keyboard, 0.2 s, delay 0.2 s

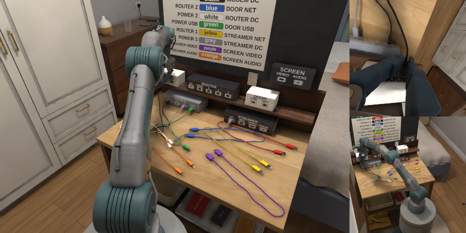R -98 511 1093, -17 97 19, -81 -25 53, 10. Base. Camera 645, -3 56 83, 100 5 0

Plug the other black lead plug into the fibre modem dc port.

> r1 s1 z15
